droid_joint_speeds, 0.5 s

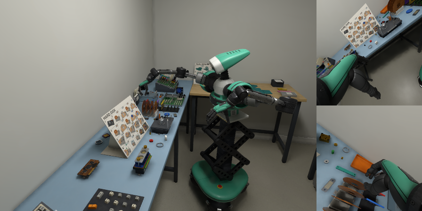R joints 113 51 -94 81 66 -80 62, 643 -327 196, 0 0 -100, 86 -51 0, 17, tips 15 31 124, 24 63 125, 6 62 125, -10 40 66, -21 39 60. L joints 95 117 -64 124 117 -74 -20, 336 405 219, -1 0 -100, -87 50 1, 96, tips 15 12 123, 21 -106 124, 4 -106 125, -13 -107 122, -28 -104 102. Torso joints 230. Base. Camera 968 1363 762, -24 -90 -37, -96 27 -2

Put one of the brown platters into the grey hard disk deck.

[-0.07, 0.02, -0.01, 0.04, -0.04, 0.07, 0.04, 0.82, 0.000, 0.000, 0.000, 0.000, 0.000, 0.000, 0.000, 0.000, 0.000, 0.000, 0.000, 0.000, 0.000, 0.000, 0.000, 0.00, 0.00, 0.00, 0.00, 0.00, 0.00, 0.00, 0.00, 0.000, 0.000, 0.000, 0.000, 0.000, 0.000, 0.000, 0.000, 0.000, 0.000, 0.000, 0.000, 0.000, 0.000, 0.000, 0.000, 0.001, 0.000, 0.000]
